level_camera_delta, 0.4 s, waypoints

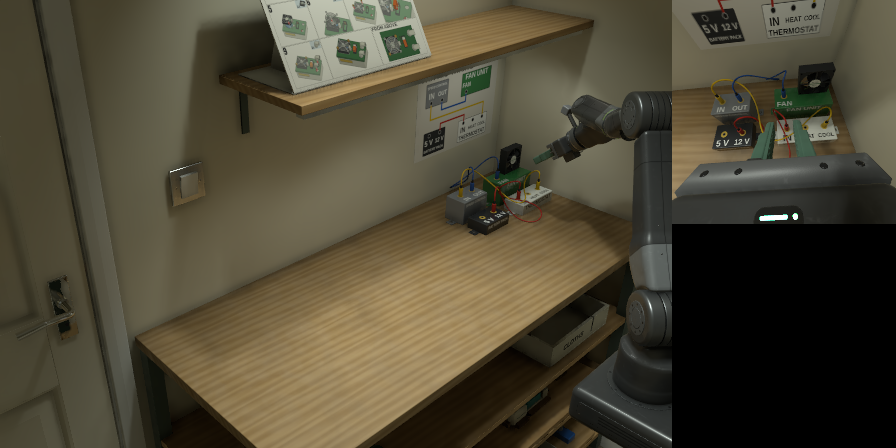R 600 830 1937, -51 65 56, 74 0 67, 26. Base. Camera 1021, 0 48 88, 100 0 0

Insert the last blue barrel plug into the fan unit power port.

R520477479496500496500 B500500500
